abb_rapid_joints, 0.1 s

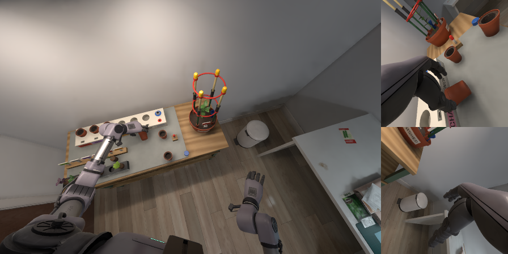R joints -43 22 133 150 47 -160, 281 -313 171, 24 -51 -83, 97 11 21, 96, tips 15 -12 123, 26 105 124, 5 106 125, -16 106 122, -40 102 103. L joints -2 35 88 64 -59 -66, 440 422 102, 13 9 -99, -61 80 -1, 68, tips 15 -5 125, 24 -88 126, 5 -88 126, -11 -40 66, -27 -38 59. Torso joints 674. Base. Camera 217 14 924, 39 9 -92, 23 -97 0
T_ROB_R: MoveAbsJ [-42.8,21.8,133.0,150.1,47.1,-160.1], vmax, fine, tool0;
T_ROB_R: g_MoveTo 96.0;
T_ROB_R: Set_thumb [15.0,-12.1,123.1];
T_ROB_R: Set_index [25.9,105.4,124.4];
T_ROB_R: Set_middle [5.0,106.3,125.3];
T_ROB_R: Set_ring [-16.1,106.2,121.7];
T_ROB_R: Set_little [-39.7,102.0,103.2];
T_ROB_L: MoveAbsJ [-2.0,34.5,87.6,64.1,-59.0,-66.4], vmax, fine, tool0;
T_ROB_L: g_MoveTo 68.4;
T_ROB_L: Set_thumb [14.9,-4.8,124.7];
T_ROB_L: Set_index [24.2,-88.0,125.6];
T_ROB_L: Set_middle [5.0,-88.3,125.5];
T_ROB_L: Set_ring [-11.3,-40.2,65.6];
T_ROB_L: Set_little [-27.0,-37.5,59.2];
Set_torso [674.3];
Set_base [0.0,0.0,0.0];

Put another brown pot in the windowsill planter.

T_ROB_L: MoveAbsJ [-1.8,33.6,85.7,63.8,-58.2,-68.8], vmax, fine, tool0;
T_ROB_L: g_MoveTo 68.6;
T_ROB_L: Set_thumb [14.9,-4.9,124.7];
T_ROB_L: Set_index [24.4,-87.3,125.6];
T_ROB_L: Set_middle [5.0,-88.5,125.6];
T_ROB_L: Set_ring [-11.4,-40.2,65.7];
T_ROB_L: Set_little [-27.2,-37.3,59.0];
Set_base [0.0,0.1,0.0];
